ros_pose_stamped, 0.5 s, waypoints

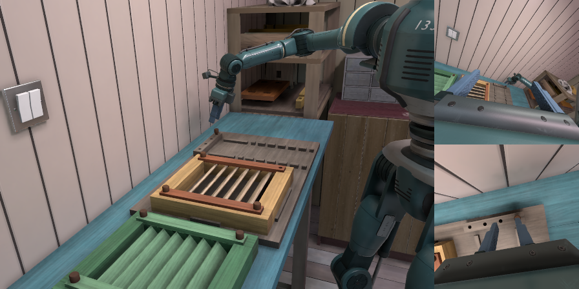R 456 -512 118, 27 -19 -94, -57 -82 0, 36. L 284 101 574, 59 -78 -18, -71 -62 35, 110. Base. Camera 713 720 529, -19 -90 -38, -97 22 -4
right_pose: {position: {x: 0.4557, y: -0.5122, z: 0.1181}, orientation: {x: 0.940, y: -0.297, z: 0.161, w: 0.049}}
right_gripper: {position: 0.0362}
left_pose: {position: {x: 0.2835, y: 0.1007, z: 0.5743}, orientation: {x: 0.739, y: -0.212, z: 0.512, w: 0.383}}
left_gripper: {position: 0.1100}
base: {forward: 0.0000, left: 0.0000, turn_left: 0.000}

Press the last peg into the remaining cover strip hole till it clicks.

right_pose: {position: {x: 0.4456, y: -0.5367, z: 0.0957}, orientation: {x: 0.932, y: -0.321, z: 0.159, w: 0.054}}
left_pose: {position: {x: 0.2837, y: 0.1007, z: 0.5742}, orientation: {x: 0.739, y: -0.211, z: 0.512, w: 0.383}}
